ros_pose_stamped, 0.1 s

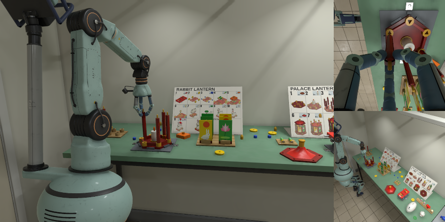R 300 -93 990, -1 0 -100, 88 -48 -1, 14, tips 0 -14 146, 13 8 146, -14 8 146. Base. Camera -892 -522 1274, 95 24 -21, 24 -97 -4
pose: {position: {x: 0.3003, y: -0.0926, z: 0.9896}, orientation: {x: -0.860, y: -0.511, z: 0.002, w: 0.003}}
gripper: {position: 0.0138}
thumb: {thumb_x: 0.0000, thumb_y: -0.0138, thumb_z: 0.1461}
index: {index_x: 0.0130, index_y: 0.0077, index_z: 0.1461}
middle: {middle_x: -0.0136, middle_y: 0.0079, middle_z: 0.1455}
base: {forward: 0.0000, left: 0.0000, turn_left: 0.000}

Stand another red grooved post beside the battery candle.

pose: {position: {x: 0.3010, y: -0.0918, z: 0.9886}, orientation: {x: -0.860, y: -0.511, z: 0.002, w: 0.003}}
gripper: {position: 0.0000}
thumb: {thumb_x: 0.0000, thumb_y: -0.0045, thumb_z: 0.1418}
index: {index_x: 0.0019, index_y: 0.0001, index_z: 0.1401}
middle: {middle_x: -0.0036, middle_y: 0.0022, middle_z: 0.1405}
